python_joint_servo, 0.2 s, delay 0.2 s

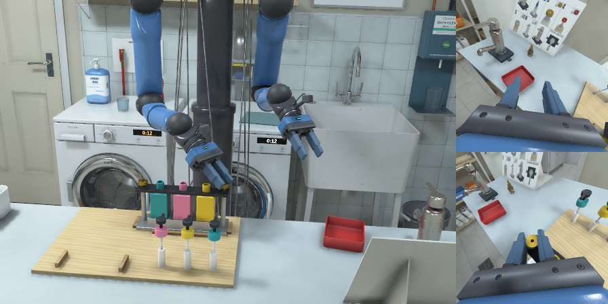R joints -29 -2 102 26 -49 149, 494 94 162, 51 65 -56, 79 -62 0, 25. L joints 8 -28 137 -23 -58 -154, 408 337 231, 70 43 -57, 53 -85 0, 45. Torso joints 828. Base. Camera 1687 179 698, -93 -6 -35, -8 100 3
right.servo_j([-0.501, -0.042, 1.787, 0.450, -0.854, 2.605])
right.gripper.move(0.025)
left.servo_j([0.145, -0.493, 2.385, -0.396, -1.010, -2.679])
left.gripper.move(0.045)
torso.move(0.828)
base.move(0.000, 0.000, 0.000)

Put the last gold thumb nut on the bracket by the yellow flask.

right.servo_j([-0.500, -0.042, 1.769, 0.457, -0.840, 2.595])
right.gripper.move(0.000)
